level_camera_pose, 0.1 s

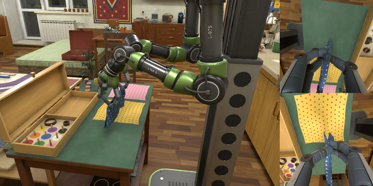R -98 433 1013, 0 100 0, 99 0 -14, 0, tips 0 8 139, 12 15 144, -12 17 144. L -127 433 820, 0 100 0, -99 0 14, 0, tips 0 1 139, 12 -7 142, -12 5 144. Base. Camera 1371, 1 42 91, 100 -1 0
R475608503500600500599500486000t500500500i500500500m500500500 L468608455500600500401500514000t500500500i500500500m500500500 B500500500

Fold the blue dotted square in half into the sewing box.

Rt500517487i500483492m500482492 L468608455500600500401500513000t500484490i500510495m500518489 B498450500
